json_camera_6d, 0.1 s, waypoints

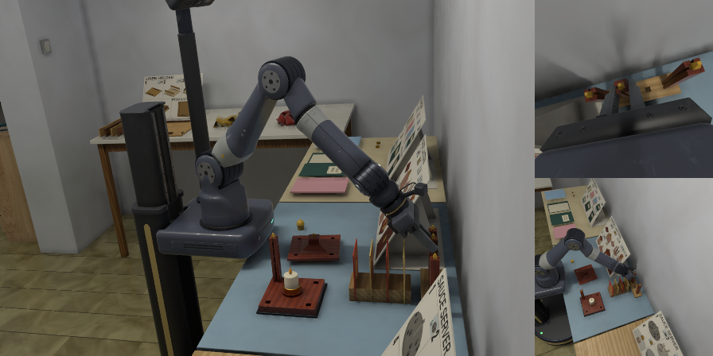R 405 163 1338, 69 72 9, -24 35 -90, 19. Base. Camera 777, -10 -94 -34
{"arm": {"position": [0.405, 0.163, 1.338], "rotation": [0.681, -0.603, -0.416, -0.243, 0.349, -0.905], "gripper": 0.019}, "base": [0.000, 0.000, 0.000]}

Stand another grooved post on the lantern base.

{"arm": {"position": [0.374, 0.094, 1.293], "rotation": [0.678, -0.602, -0.421, -0.252, 0.348, -0.903], "gripper": 0.000}, "base": [0.000, 0.000, 0.000]}
